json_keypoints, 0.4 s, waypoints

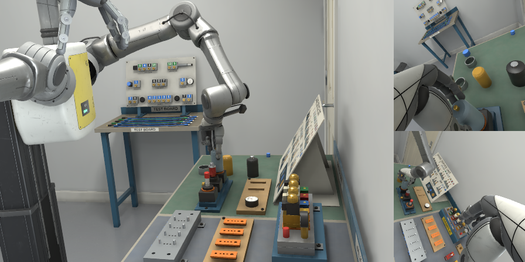R 264 -422 522, 0 0 -100, 94 34 0, 104, tips 9 -10 133, 25 112 135, 7 113 135, -11 113 131. L 522 59 125, 1 0 -100, 21 -98 0, 44, tips 14 -21 134, 25 -80 135, 7 -81 136, -11 -44 71. Base. Camera 464 -1282 535, 0 97 -24, 100 -2 -8
{"right": {"points": [264.6, -422.6, 641.9, 206.2, -443.6, 521.9, 322.5, -401.3, 521.8], "thumb": [8.8, -10.0, 133.1], "index": [24.9, 112.3, 134.9], "middle": [6.5, 112.7, 135.3], "ring": [-11.4, 113.1, 131.3]}, "left": {"points": [521.4, 59.2, 245.2, 528.9, 28.3, 125.2, 515.7, 90.6, 125.2], "thumb": [13.7, -20.7, 134.2], "index": [25.4, -80.2, 135.3], "middle": [6.7, -80.8, 135.6], "ring": [-10.8, -43.5, 71.1]}, "base": [0.0, 0.0, 0.000]}

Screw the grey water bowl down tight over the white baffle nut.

{"right": {"points": [264.6, -422.6, 641.8, 206.2, -443.7, 521.9, 322.4, -401.4, 521.7], "thumb": [8.8, -9.9, 133.1], "index": [24.9, 112.2, 134.9], "ring": [-11.4, 113.1, 131.4]}, "left": {"points": [521.7, 59.9, 244.1, 550.7, 45.8, 124.2, 493.5, 73.5, 124.0], "thumb": [13.9, -20.1, 134.2], "index": [25.4, -79.8, 135.3], "middle": [6.6, -80.0, 135.6], "ring": [-11.0, -43.9, 70.3]}, "base": [-0.1, 0.0, 0.000]}
